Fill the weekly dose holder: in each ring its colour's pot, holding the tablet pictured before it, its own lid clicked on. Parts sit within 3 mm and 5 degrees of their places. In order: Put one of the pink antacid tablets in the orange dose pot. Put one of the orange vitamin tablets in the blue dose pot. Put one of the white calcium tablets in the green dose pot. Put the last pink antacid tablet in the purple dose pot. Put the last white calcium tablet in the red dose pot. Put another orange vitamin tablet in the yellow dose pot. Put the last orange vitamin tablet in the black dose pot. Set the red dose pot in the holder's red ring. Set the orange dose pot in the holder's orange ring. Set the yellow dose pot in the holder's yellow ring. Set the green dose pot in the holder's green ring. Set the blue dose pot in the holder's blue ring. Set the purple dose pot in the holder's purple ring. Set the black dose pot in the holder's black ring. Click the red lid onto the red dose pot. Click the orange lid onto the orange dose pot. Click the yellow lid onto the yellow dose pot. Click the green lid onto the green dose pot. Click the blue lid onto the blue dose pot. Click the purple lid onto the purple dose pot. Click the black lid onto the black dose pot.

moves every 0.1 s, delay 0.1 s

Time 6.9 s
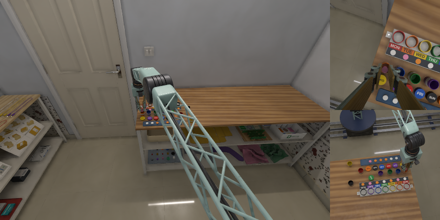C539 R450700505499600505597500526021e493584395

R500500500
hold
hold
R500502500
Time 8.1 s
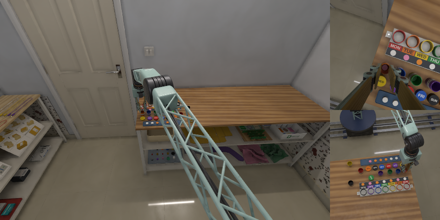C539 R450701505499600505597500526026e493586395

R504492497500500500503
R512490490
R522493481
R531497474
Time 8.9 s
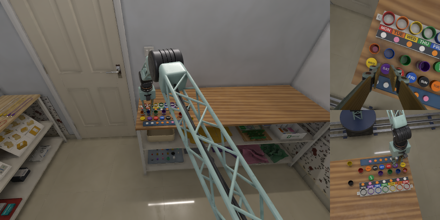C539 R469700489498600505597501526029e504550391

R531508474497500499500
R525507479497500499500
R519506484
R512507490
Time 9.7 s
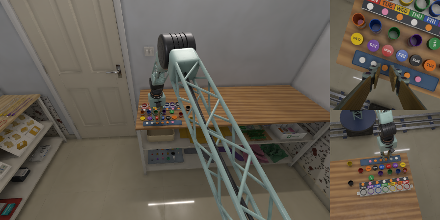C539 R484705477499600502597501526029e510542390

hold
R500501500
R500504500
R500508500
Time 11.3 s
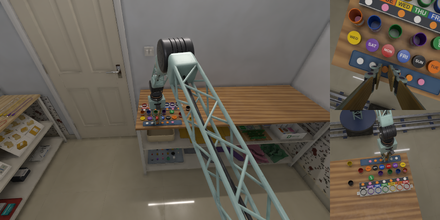C539 R484710477499600502597500526021e510546391

R490484513
R483482524
R477484533
R474487539
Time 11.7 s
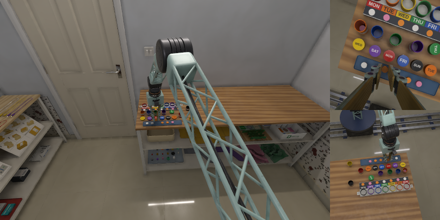C539 R479703484499600501597500526021e507551392

R473490540501500500500
R474493538
R478497532
R483501525
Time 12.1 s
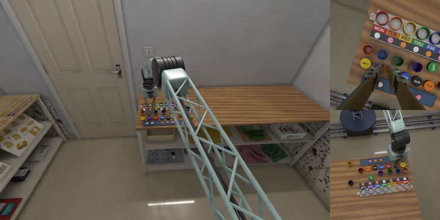C539 R468698500500600500597500526021e502573396

R490505516
R495507508
hold
R500502501
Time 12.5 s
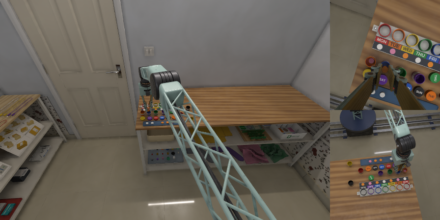C539 R464700506500600501597500526021e500582397

hold
hold
R500503500
R500505501
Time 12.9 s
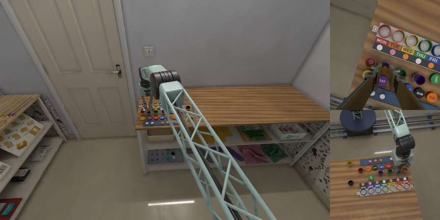C539 R464700506500600502597500526021e501582398

R500506502
R501503501500500500510
R500501501500500500505
R500500500
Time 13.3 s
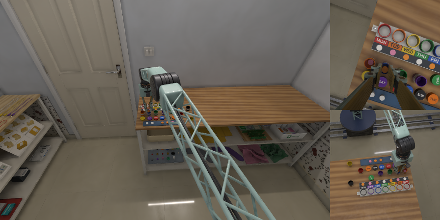C539 R464702506500600501597500526021e501584398

hold
R500498499
R500495496
R500492490500500500503
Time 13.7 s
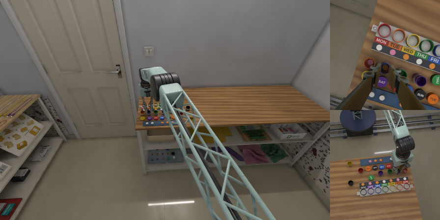C539 R464702506500600501597500526026e501584398

R499492478
R498495466
R498498457
R498500451498500499500
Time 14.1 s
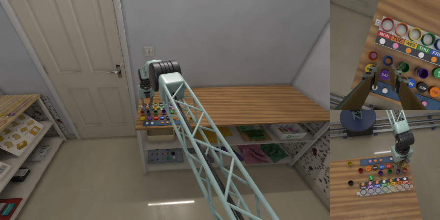C539 R463699495499600502597500526029e499559392

R499505453
R499510463
R500513477
R499512490
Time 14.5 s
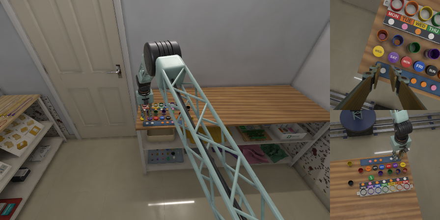C539 R463702478500600502597500526029e497547387

R500509497
hold
hold
hold
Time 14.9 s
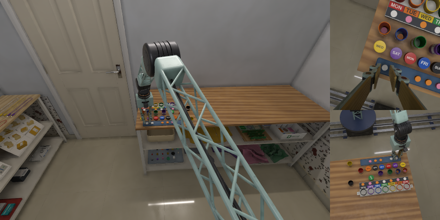C539 R463705475500600501597500526029e497549388

hold
R500504500
R500507500
R499510500
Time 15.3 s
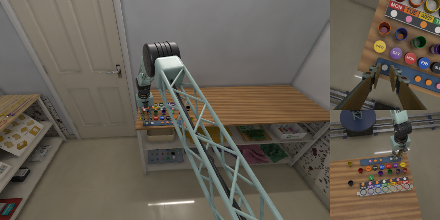C539 R463706475500600500597500526029e497550388

R499509500
R500507500
R500505500
hold
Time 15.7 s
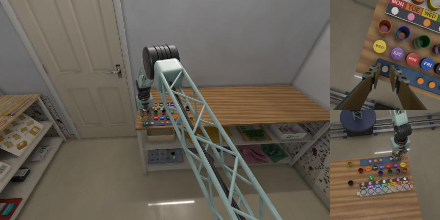C539 R463710475500600500597500526029e496552389

hold
R500500500500500500489
hold
hold
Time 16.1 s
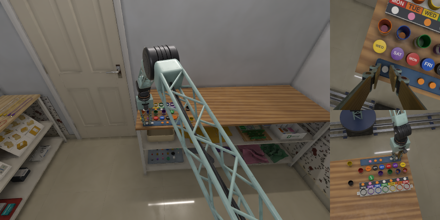C539 R463710475500600500597500526027e496553389

hold
R500499500
R501494500500500500496
R502488502
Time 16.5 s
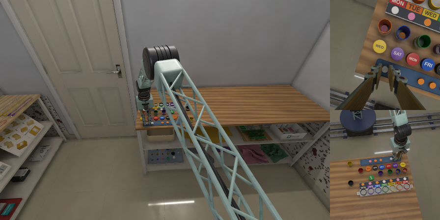C539 R463709475500600500597500526021e496552388

R507482512
R513479523
R519481535
R523487542
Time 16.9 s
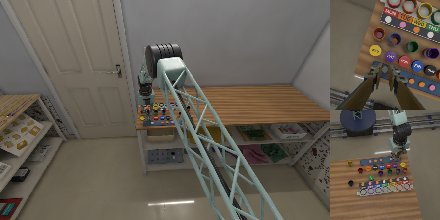C539 R468700485501600500597500526021e501553391

R523493543
R522495541
R518499534
R515503526
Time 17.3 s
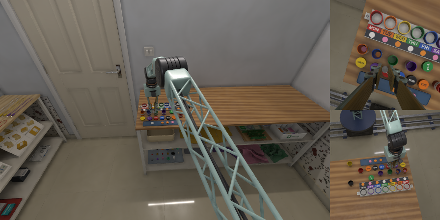C539 R477698501500600498597500526021e508569397

R509506517
R504507508
R501505503501500500500
R500501501
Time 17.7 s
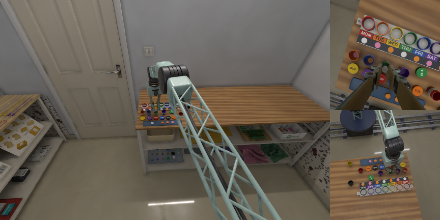C539 R480700506500600500597500526021e510576399

hold
hold
R500503500
R500505500
R500506500
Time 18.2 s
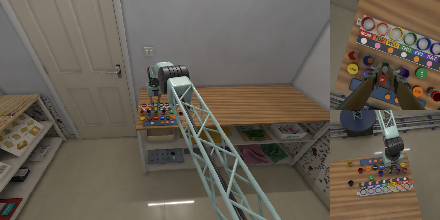C539 R480701506500600500597500526021e509576399

R500503500500500500510
R500502500500500500505
R500501500
hold
